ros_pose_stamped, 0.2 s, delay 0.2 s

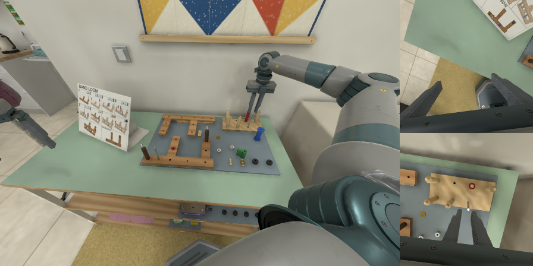R 553 -611 160, 0 1 -100, -54 -84 -1, 24. L 632 335 252, 0 0 -100, 0 -100 0, 128. Base. Head -28 43. Camera 125 -40 592, 64 -34 -69, -47 -88 0
right_pose: {position: {x: 0.5532, y: -0.6105, z: 0.1604}, orientation: {x: -0.960, y: 0.281, z: 0.002, w: 0.006}}
right_gripper: {position: 0.0240}
left_pose: {position: {x: 0.6315, y: 0.3351, z: 0.2521}, orientation: {x: 1.000, y: 0.001, z: -0.001, w: 0.000}}
left_gripper: {position: 0.1280}
base: {forward: 0.0000, left: 0.0000, turn_left: 0.000}
head: {pan: -0.488, tilt: 0.756}

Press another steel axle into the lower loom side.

right_pose: {position: {x: 0.5530, y: -0.6181, z: 0.1398}, orientation: {x: -0.960, y: 0.281, z: 0.000, w: 0.001}}
left_pose: {position: {x: 0.6317, y: 0.3352, z: 0.2519}, orientation: {x: 1.000, y: 0.001, z: -0.001, w: 0.000}}
